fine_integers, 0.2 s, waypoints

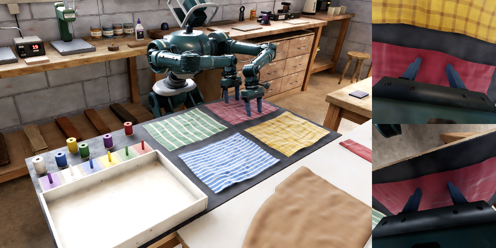R 362 51 17, 24 -2 -97, 6 100 -1, 64. L 533 40 16, 32 -2 -95, -7 -100 0, 63. Base. Camera 1316 -977 651, -69 52 -50, 59 81 2
36213,5117,1721,873,29015,-184,6387,53320,3999,1577,30871,-1105,5081,6284,0,0,0

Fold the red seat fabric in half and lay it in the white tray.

36337,5041,1523,863,29038,-162,6388,53418,4020,1177,30900,-1081,5062,6239,0,20,0
